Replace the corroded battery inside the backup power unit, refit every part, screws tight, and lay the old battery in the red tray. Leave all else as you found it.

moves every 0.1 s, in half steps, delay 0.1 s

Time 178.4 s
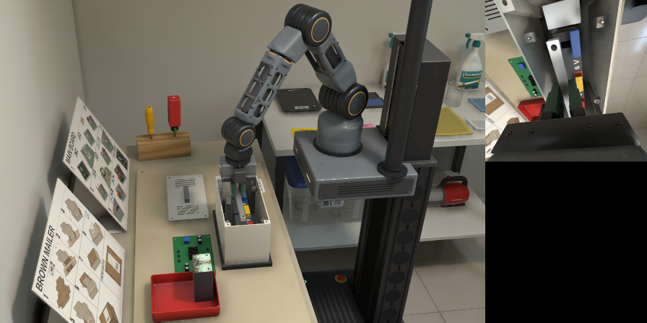C532 R500740596500600500599500514012e545628631

hold
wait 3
R500506500
R500514500
R500524500
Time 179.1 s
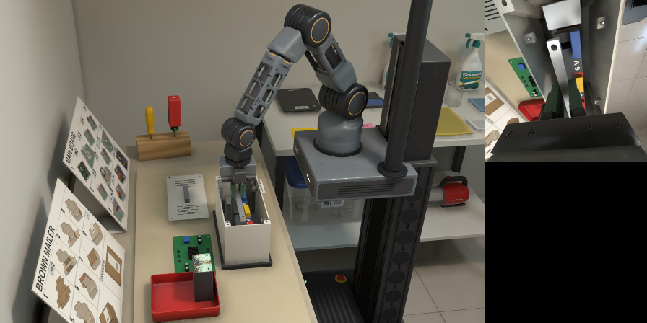C532 R500741596500600500599500513012e545628631

R500530500
R500534500
R500534500499500501500
R500526500
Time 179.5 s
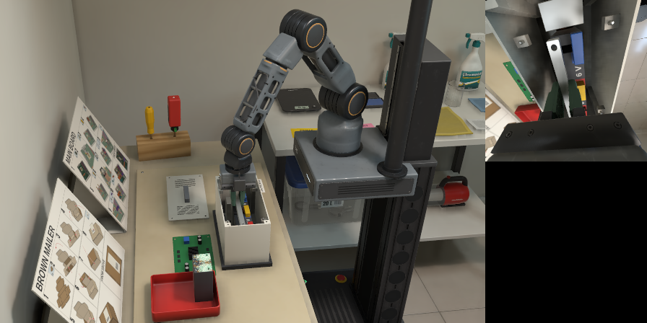C532 R500747596500600500599500513012e542631629

R500518500
R500512500
R500512500
hold
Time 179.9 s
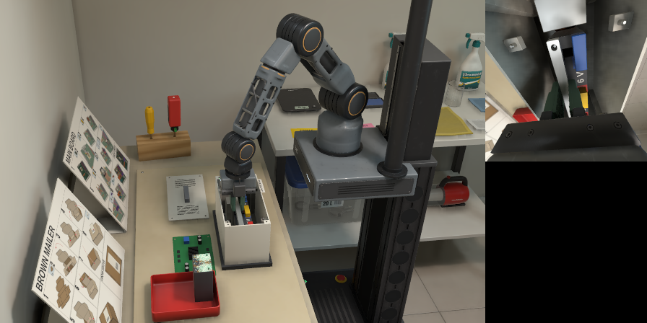C532 R500752596500600500599500514012e539633627

hold
R500500500500500500510
R499500501500500500504
R497500500
R497490500
R500474500
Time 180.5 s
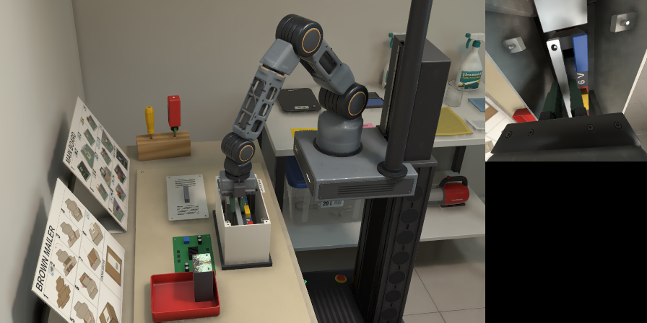C532 R499752596500600500599500514019e539633627

R501450501
R499434499500500500530
R486438491
R469456480
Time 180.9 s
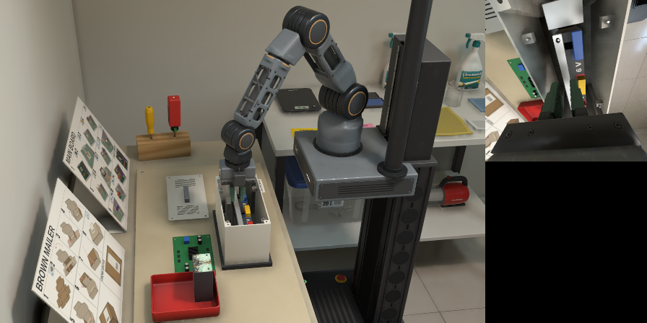C532 R499741596499600500599501513016e544629630

R444476462
R426494449
R413504442
R410514439
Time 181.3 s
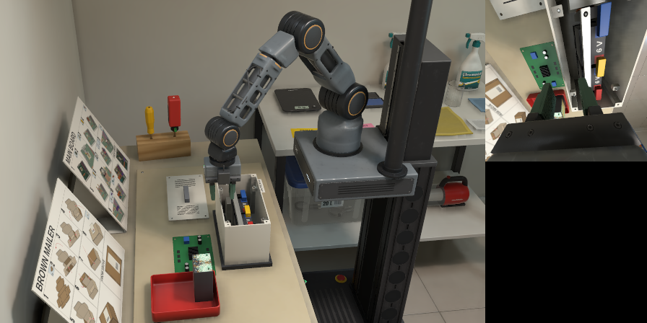C532 R487737587500600500599500513045e540632628

R420536446
R431560455
R455584471
R475602483
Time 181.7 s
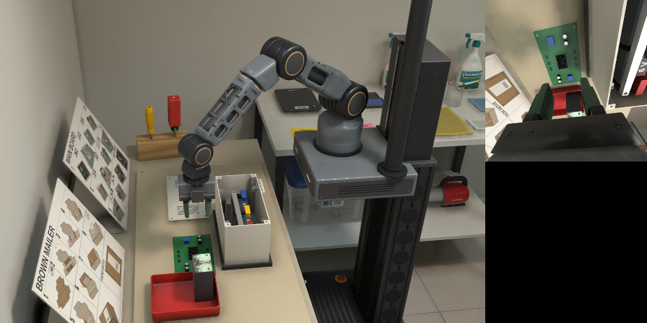C532 R470748577500600500599500513046e527651619

R490602493
R497588497
R500564500
R501540501
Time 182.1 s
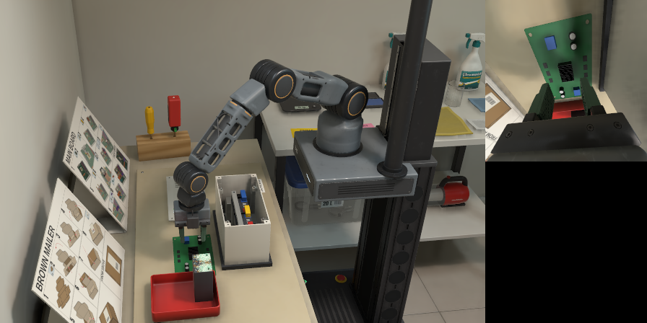C532 R469766576500600500599500513046e522663615

R501518501
hold
R500500500
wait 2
R500508500
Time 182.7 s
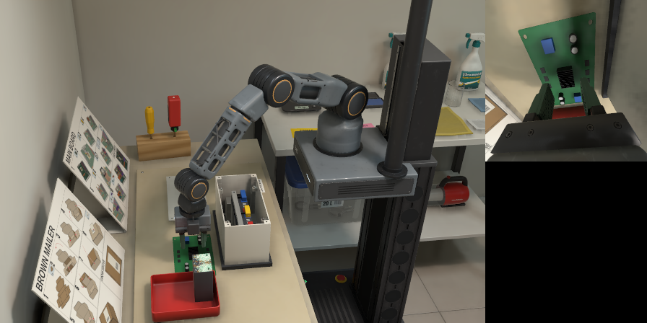C532 R469768576500600500599500513046e521664615

R500520500
R500534500
R500540500
R501538501
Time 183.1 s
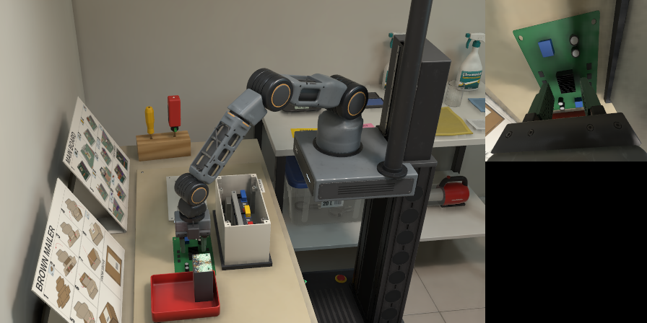C532 R469775576500600500599500513046e520668614

R499524501
R497512500
R500504500
hold
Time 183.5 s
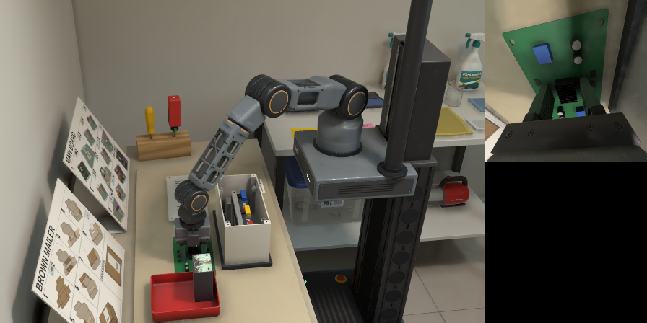C532 R469778576500600500599500513046e519671613

R500498500500500500460
R500498500499500499460
R500500500499500499460
hold
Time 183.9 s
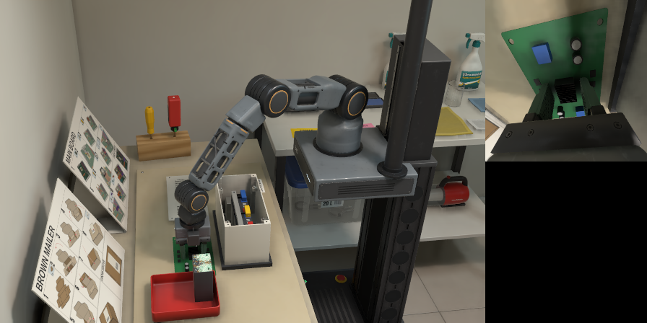C532 R469778576500600499599500513046e519671613

hold
hold
hold
R500500500501500501461
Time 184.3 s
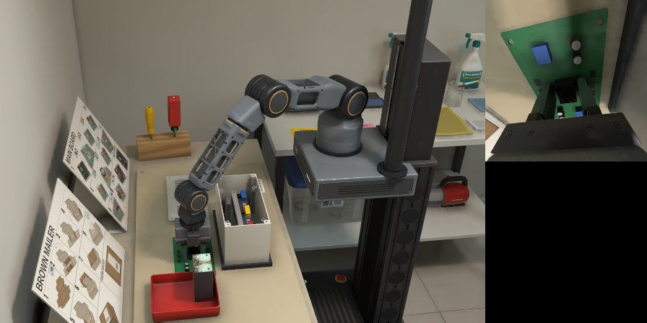C532 R469778576500600499599500513030e519671613

hold
hold
hold
hold
R500490500
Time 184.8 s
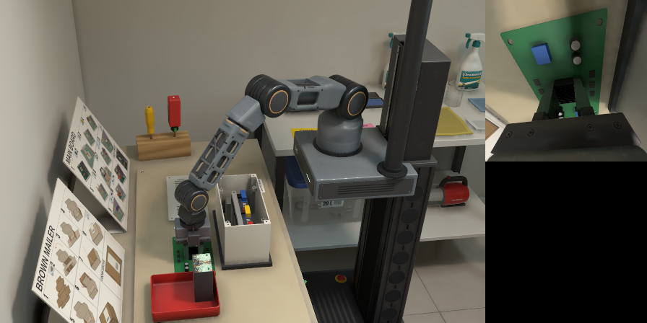C532 R469778576500600500599500514027e519671613

R500474500
R500448500500500500500
R500424500
R500406500
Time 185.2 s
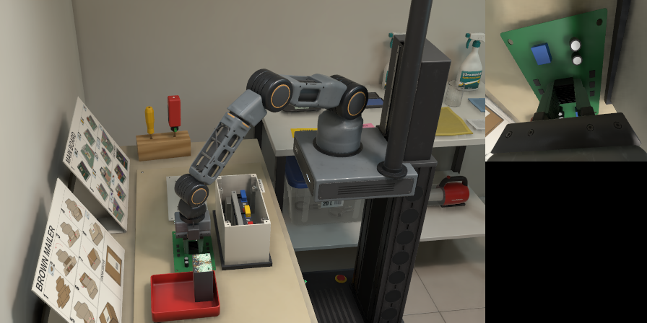C532 R469771576500600500599500513027e520667614

R500394500
R503390503
R506390506
R521408513
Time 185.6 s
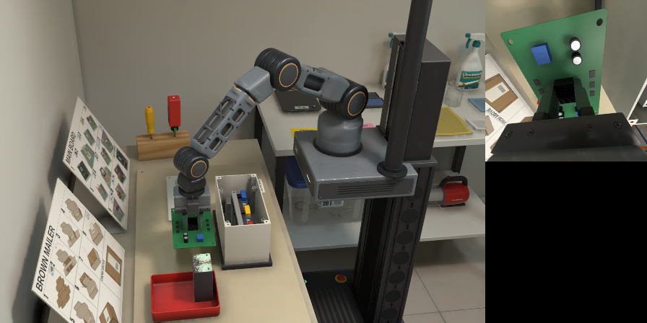C532 R469749576500600500599500513027e525654618

R538428522
R563458536
R580478548
R593496555
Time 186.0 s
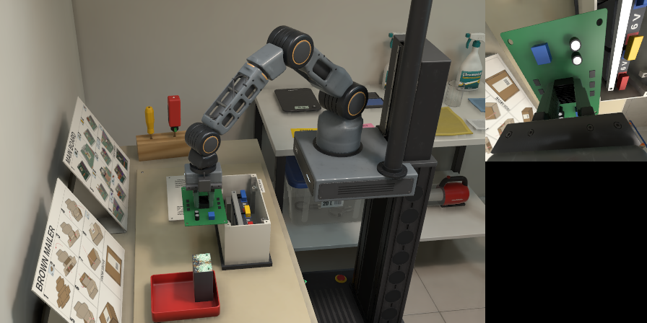C532 R479736582500600500599500513027e533640623

R591506554
R584514549
R571516542
R550512529
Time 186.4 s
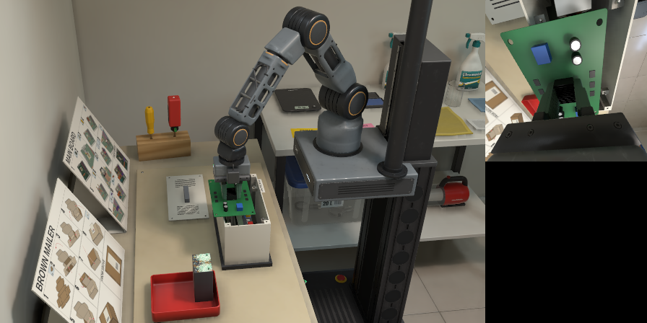C532 R497738592500600500599500513027e544629630

R532508519
hold
R504500504
hold
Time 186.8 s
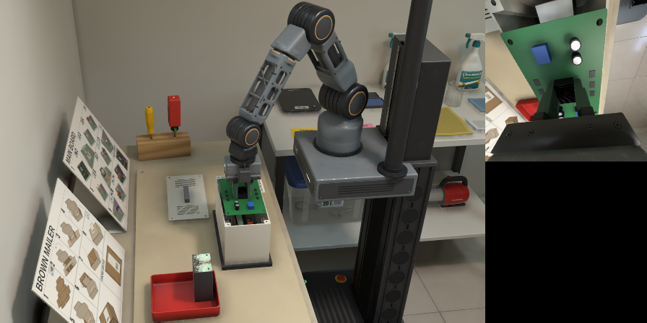C532 R503739596500600500599500513027e547626632

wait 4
R500506500
R499514499
R499522499
R500526500
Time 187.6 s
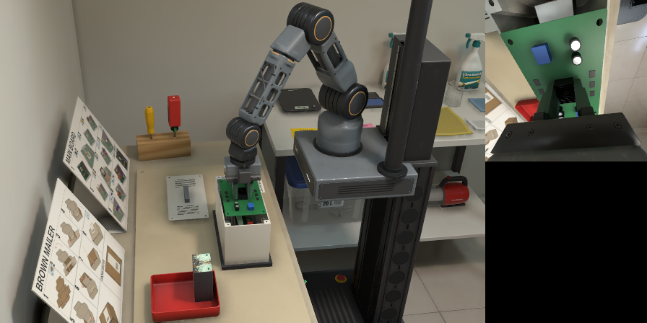C532 R503741596500600500599500513027e546627631

R501524501
R500518500
R500514500
R500512500
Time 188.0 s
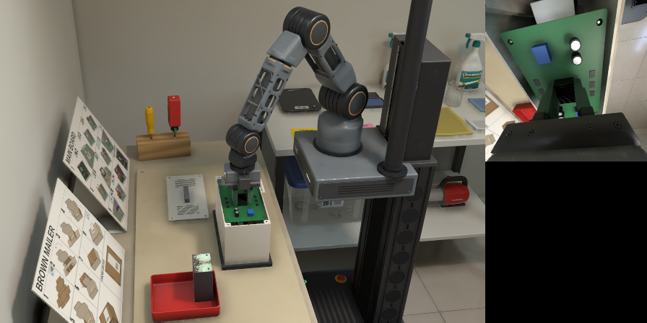C532 R503746596500600500599500513027e543630629

hold
hold
R500504500501500501516
hold
hold
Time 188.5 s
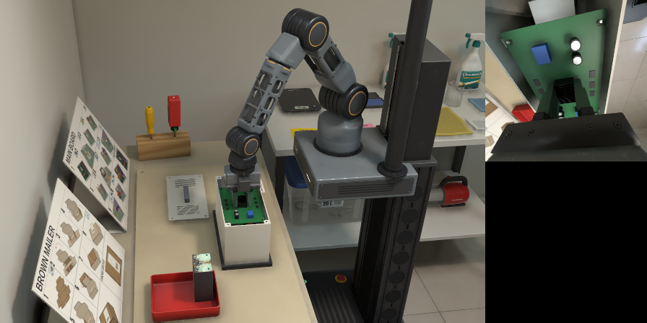C532 R503747596500600500599500513027e543630629

hold
hold
R500498500500500500500
R500498500
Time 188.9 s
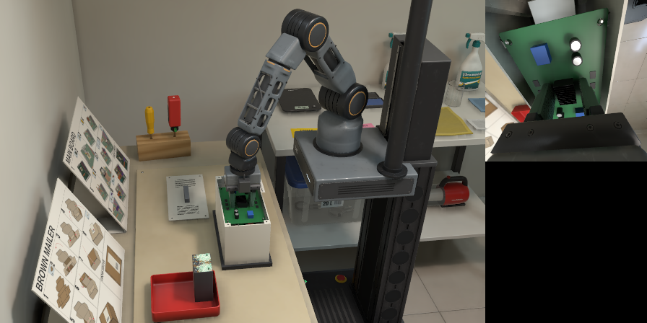C532 R503747596500600500599500514043e543630628

R500488500
R499476501
R496458504
R490448513500500500491
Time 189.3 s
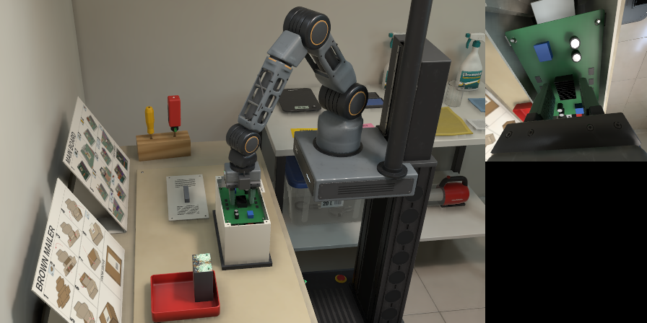C532 R502743596500600500599500513043e545628630

R474458531
R460478550
R442492567
R432496580
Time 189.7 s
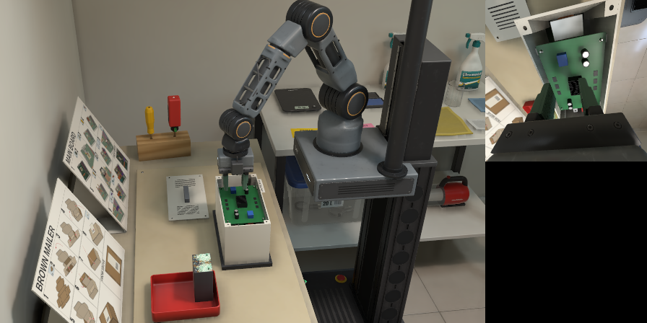C532 R495737605500600500599500513034e545626637

R429500585
R427500585
R427500585
R428500587
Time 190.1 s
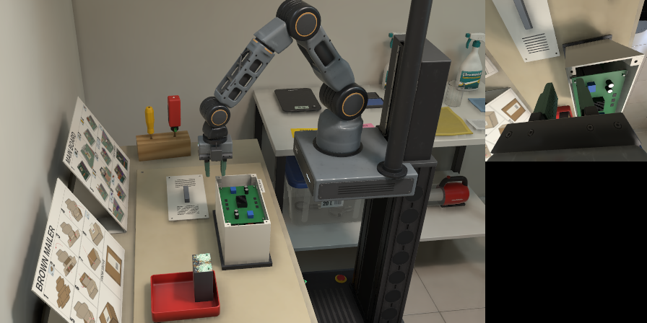C532 R480736623500600499599500513034e538628644

R428506587
R429512582
R434532578
R442554567
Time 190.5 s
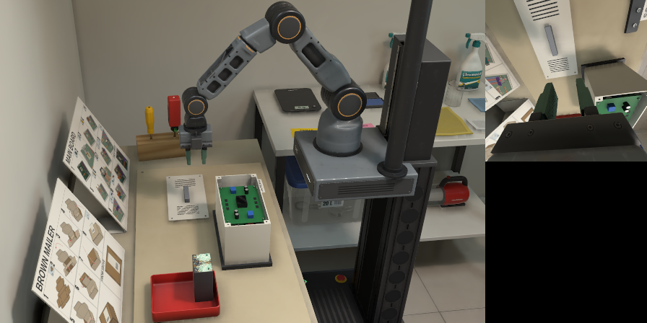C532 R465739640500600499599500513034e528634650

R460580547
R476598527
R490598510501500501500
R497588503
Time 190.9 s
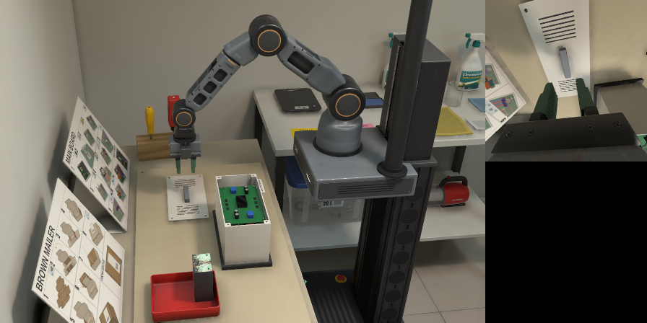C532 R459755647501600500599499514034e519642653

R500562500
R501538499
R501518499
hold
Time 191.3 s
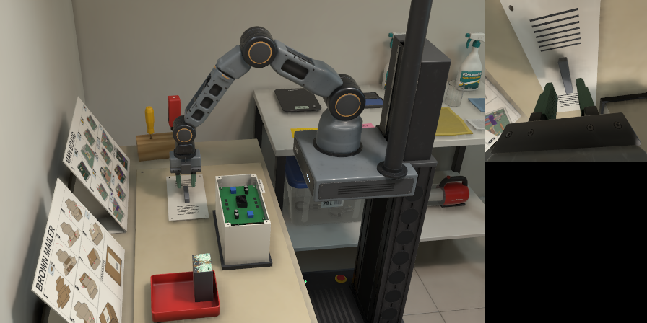C532 R459767647500600500599500513034e513651652

hold
hold
hold
R499508499
R499518499
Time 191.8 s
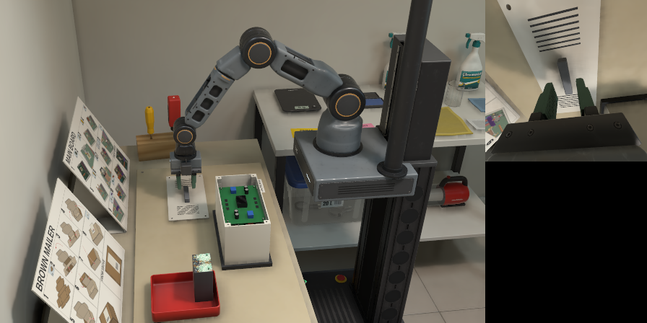C532 R459768647500600500599500513034e513652652

R499530499
R500538500
R501534501
R500524500
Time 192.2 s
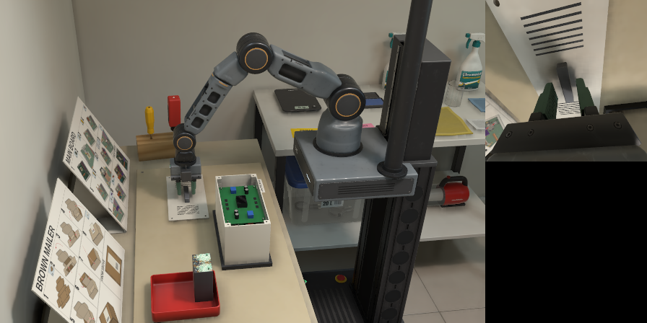C532 R459774647500600500599500513034e511655652

hold
R500504500
hold
R501500501500500500466
hold
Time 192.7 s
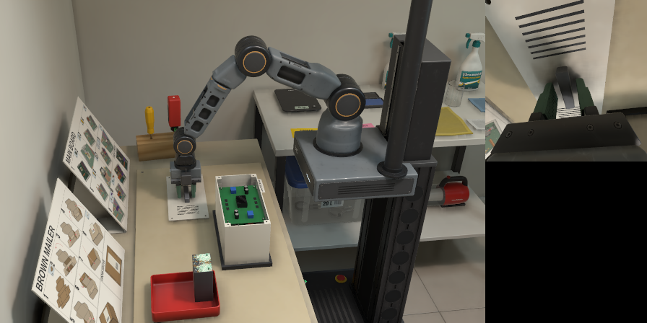C532 R459776647500600500599500513034e509658652

hold
hold
hold
hold
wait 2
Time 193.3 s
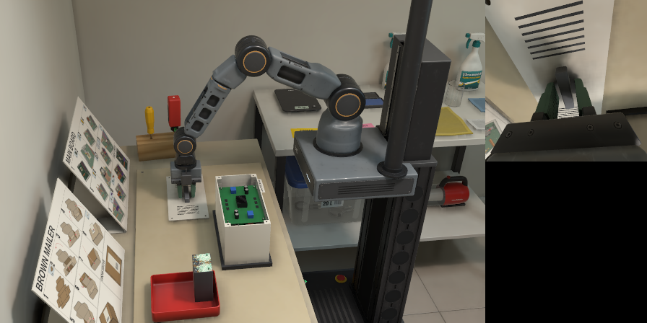C532 R459776647500600500599500513021e510658652

hold
hold
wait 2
R500488500
R500472500
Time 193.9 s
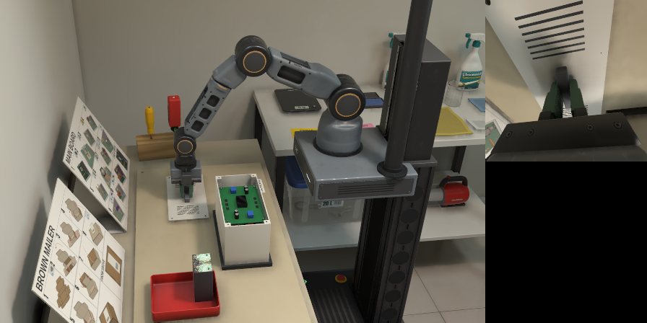C532 R459775647500600500599500513015e510657652

R500446500
R499420499
R500402500
R500390500
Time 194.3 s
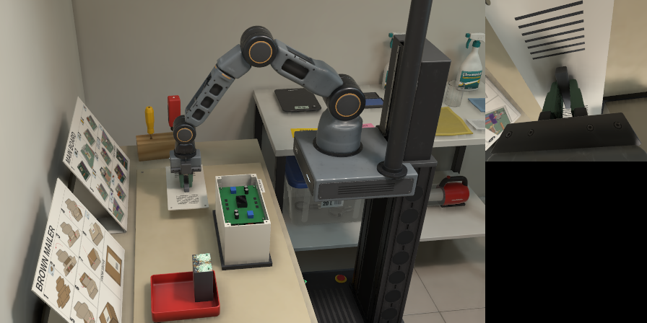C532 R459763647500600500599500513015e514650652

R503388497
R506392492
R522412476
R537436458500498500500
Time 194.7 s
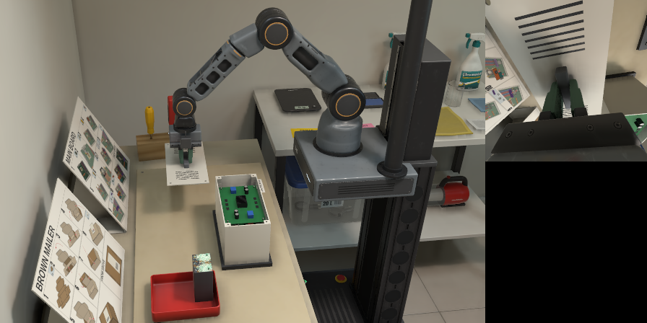C532 R460740646500600500599500513015e524637653

R553464434
R565484420501496499500
R572496416
R573500415499498499500
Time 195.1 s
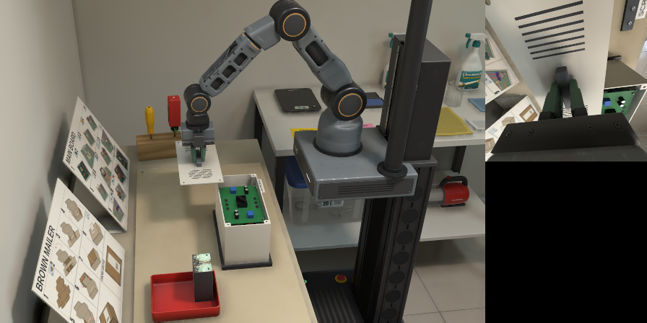C532 R474734630500600501599500515015e536628646

R575500413
R573500412499498499500
R573504412499496499500
R573506415
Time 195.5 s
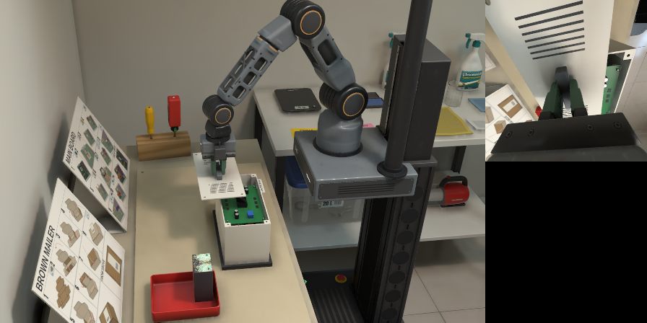C532 R487734614500600501599500517015e542626641

R566510422
R556514432500498500500
R540514450500500500500
R526508469499504499500
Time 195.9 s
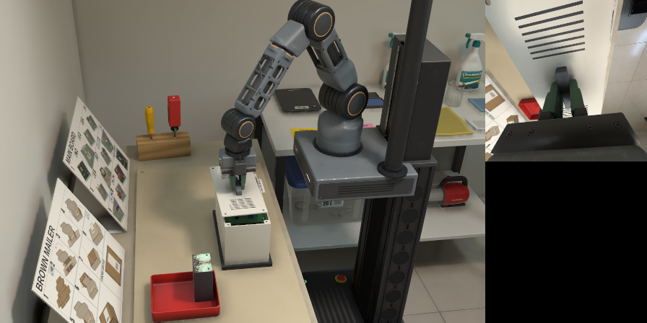C532 R501736598500600501598500518015e547625635

R511502489
R503500497
hold
hold
hold
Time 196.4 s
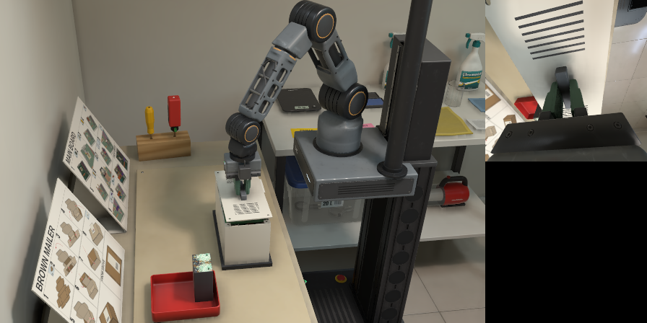C532 R503737596500600500599499516015e548625633

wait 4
R500504500500504503500
R500510500500506503500
R500514500
R499514499500502500500
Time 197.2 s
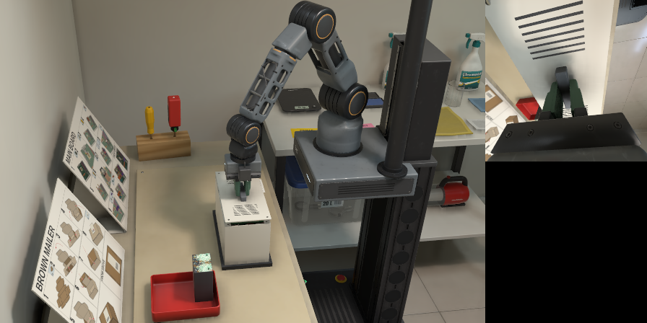C532 R503738596499600500599501514015e548626632

R500512500
R500508500
R500506500
R500506500
